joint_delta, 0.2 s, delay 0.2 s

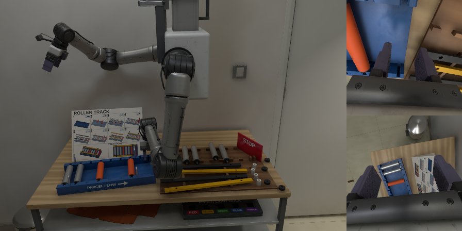R joints 77 18 -52 90 48 -107 52, 635 -90 540, 50 0 -87, 0 -100 0, 94. L joints 8 18 -73 117 13 -102 -11, 183 11 81, 0 0 -100, -100 -5 0, 43. Torso joints 520. Base. Camera 95 1270 810, -2 -93 -37, -100 4 -3

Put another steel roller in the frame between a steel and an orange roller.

L423477407512396494554500 B500500500
